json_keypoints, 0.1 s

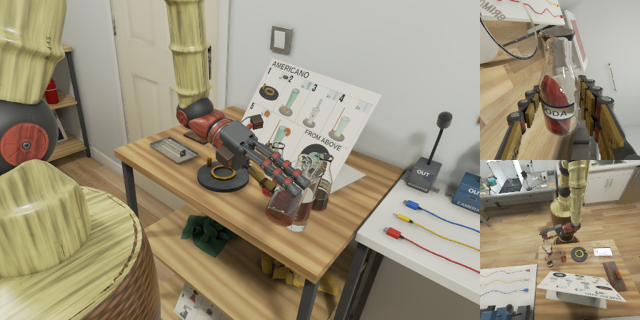R 396 -240 163, -4 -95 -31, -31 -28 91, 54. Base. Camera -89 -466 535, 70 51 -50, 61 -79 6
{"arm": {"points": [400.7, -126.1, 200.4, 408.0, -229.8, 129.9, 384.9, -250.6, 197.0]}, "base": [0.0, 0.0, 0.000]}

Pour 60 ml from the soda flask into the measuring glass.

{"arm": {"points": [401.5, -116.8, 193.4, 412.6, -222.4, 129.0, 382.3, -239.1, 183.2]}}
